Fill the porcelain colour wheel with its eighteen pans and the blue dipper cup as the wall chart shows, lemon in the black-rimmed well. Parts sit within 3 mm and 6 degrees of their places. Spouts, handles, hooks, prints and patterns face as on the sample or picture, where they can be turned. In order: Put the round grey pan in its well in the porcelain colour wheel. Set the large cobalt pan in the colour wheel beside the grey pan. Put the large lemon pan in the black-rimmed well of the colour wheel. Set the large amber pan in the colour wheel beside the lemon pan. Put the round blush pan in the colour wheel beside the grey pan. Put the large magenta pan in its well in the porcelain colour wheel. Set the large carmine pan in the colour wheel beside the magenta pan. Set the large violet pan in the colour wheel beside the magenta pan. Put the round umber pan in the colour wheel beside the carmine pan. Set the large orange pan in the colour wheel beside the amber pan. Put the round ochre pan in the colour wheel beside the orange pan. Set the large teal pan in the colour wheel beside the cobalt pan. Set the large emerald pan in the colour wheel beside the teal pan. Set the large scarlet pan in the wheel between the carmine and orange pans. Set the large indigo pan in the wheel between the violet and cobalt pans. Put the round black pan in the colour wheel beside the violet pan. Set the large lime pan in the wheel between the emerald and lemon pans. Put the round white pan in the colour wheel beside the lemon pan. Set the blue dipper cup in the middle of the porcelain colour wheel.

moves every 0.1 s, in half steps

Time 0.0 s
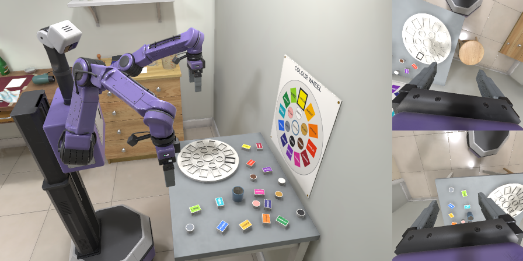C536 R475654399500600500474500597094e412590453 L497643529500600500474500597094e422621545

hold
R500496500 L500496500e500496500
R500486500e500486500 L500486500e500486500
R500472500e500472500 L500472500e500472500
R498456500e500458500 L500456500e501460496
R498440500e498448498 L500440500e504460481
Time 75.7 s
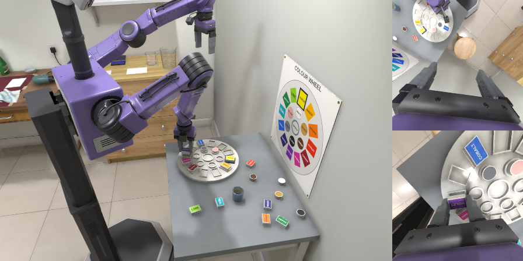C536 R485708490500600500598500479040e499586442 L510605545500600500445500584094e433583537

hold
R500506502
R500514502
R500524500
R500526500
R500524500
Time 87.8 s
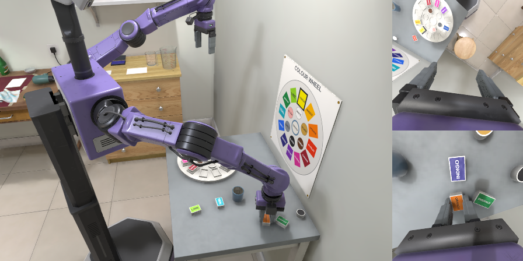C536 R562717399500600500599500488027e500608381 L509605545500600500445500584094e432583537

R500460500e490474494
R500436502
R498420502
R492418510500498500500
R482426522498496500500
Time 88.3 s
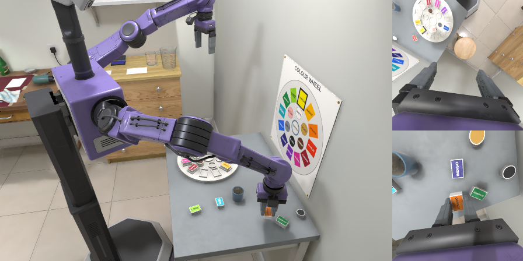C536 R562705399500600501599500488027e496601378 L509605545500600500445500584094e433583536

R460450552498490500500
R441472583498484500500
R424490607500478500500
R416496619500476502500e502462526
R413498622502476502500e508464535
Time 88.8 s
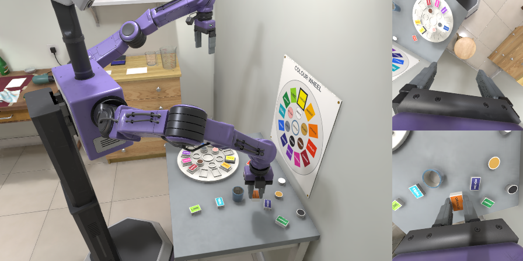C536 R552699412501600499600499497027e494593379 L510605545500600500445500584094e433583536

R411498623500476502500e512466544
R411500623500476502500e515472548
R411500625502476500500e519476555
R413500624502476500500e520478563
R413504622502478500500e523482573
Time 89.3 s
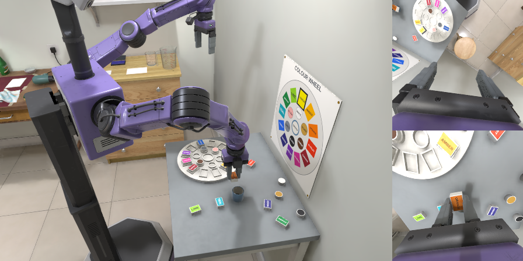C536 R533699439500600499599500516027e497586390 L510605545500600500445500584094e433583537

R419520613500476502500e528494580
R428538600500478502500
R447550575502482502500
R466550551502488502500
R481536527
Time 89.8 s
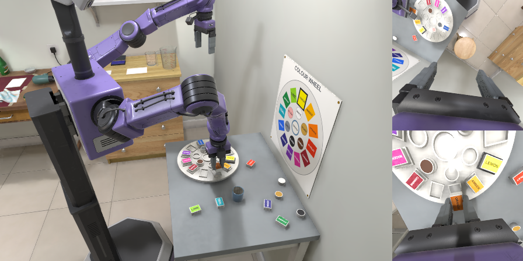C536 R520705458500600499596500529027e503587405 L509605546500600500445500584094e433583537

R492518510502496500500
hold
R500500500
R500500500
hold
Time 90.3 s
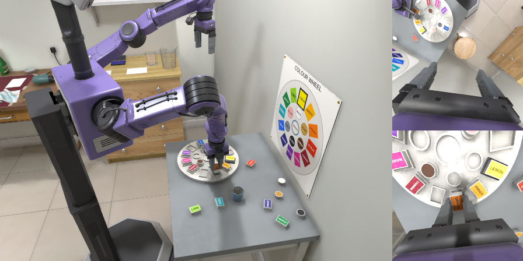C536 R519708459500600500595500531027e504589407 L509605545500600500445500584094e433583537

hold
hold
R502500498
hold
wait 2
R500508500
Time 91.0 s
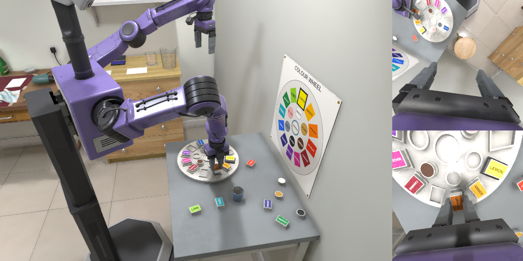C536 R519708459500600500595500531027e504589407 L510605545500600500445500584094e433583537

R500514502
R500522502
R500524502
R500522500
R500518500500500500511
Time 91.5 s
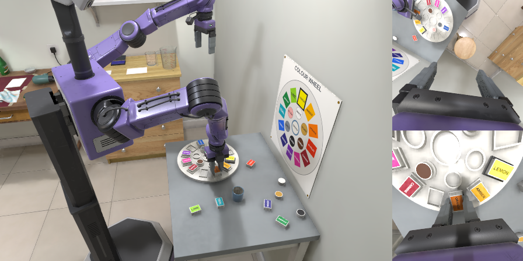C536 R519712459500600500595500531027e505591409 L509605545500600500445500584094e433583537

hold
hold
hold
R500498500
R500482498
R507464494
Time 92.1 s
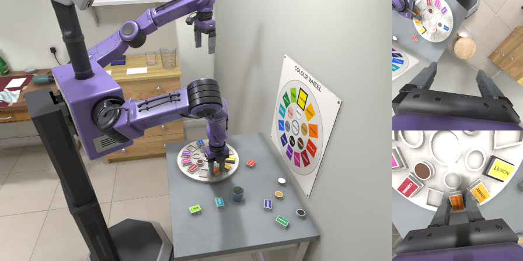C536 R519712459500600500595500531038e505592409 L510605545500600500445500584094e433583537

R535450482500496500500
R566448467500494500508
R597462449500490500500
R615478437500488500500
R626492433500488500500
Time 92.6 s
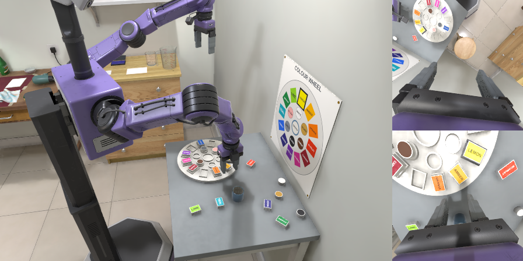C536 R535704451500600500593500536046e503590400 L509605545500600500445500584094e433583537

R630496432500488500500
R630498432498488500500
R630498432498486500500
R630500432500486498500
R628504432500486498500
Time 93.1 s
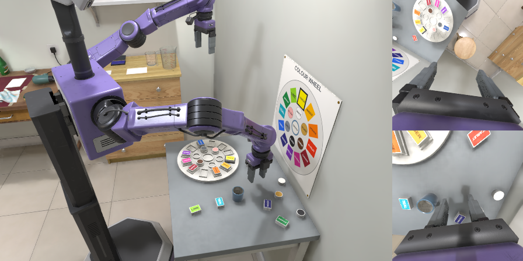C536 R561704437499600500590500544046e505599397 L509605545500600500445500584094e433583537

R622518434500488498500
R610534441500488498500
R585544456500490498500
R557544471500492498500
R530532487
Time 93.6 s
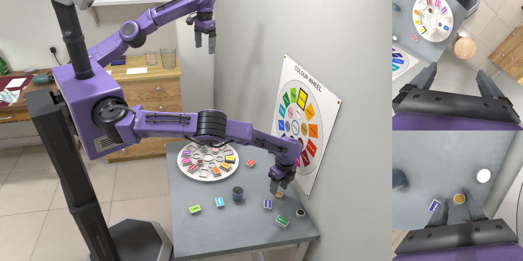C536 R580710427499600500586500550046e510613405 L510605545500600500445500584094e433583537

hold
hold
hold
R500500500
hold
R500508500
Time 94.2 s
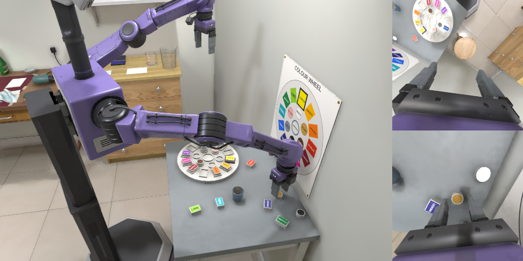C536 R581712427500600500586500551046e510616406 L509605545500600500445500584094e433583537

R500520500
R498528502
R500528500
R498522500
R500512500
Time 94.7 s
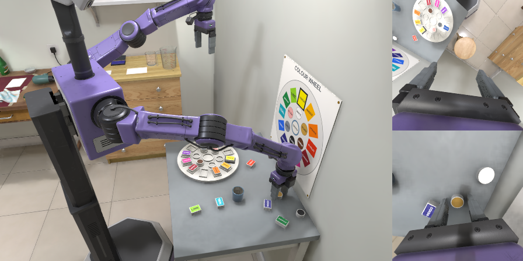C536 R581716427500600500586500551046e510619408 L510605545500600500445500584094e433583537

hold
hold
R500500500500500500480
hold
R500500500
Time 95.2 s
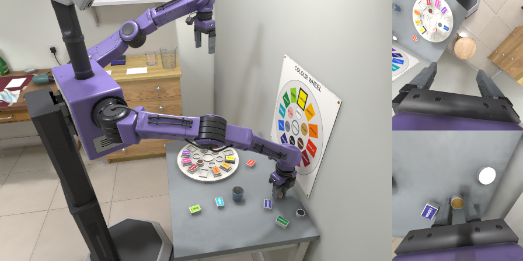C536 R581717427500600500586500551029e510620408 L509605545500600500445500584094e433583537

hold
R498490500500500500497
R497472503
R484450512e496448480
R463434525e491424469
R433434542e483408463
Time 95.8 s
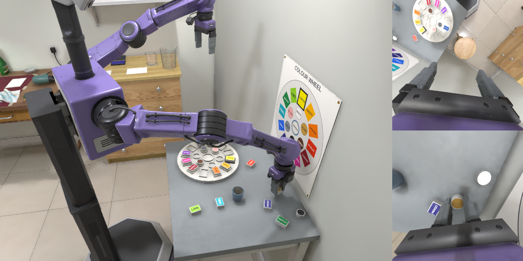C536 R578709429500600500586500551029e510614405 L510605545500600500445500584094e433583537

R409450559
R391472572
R384488577
R381496580
R379500581
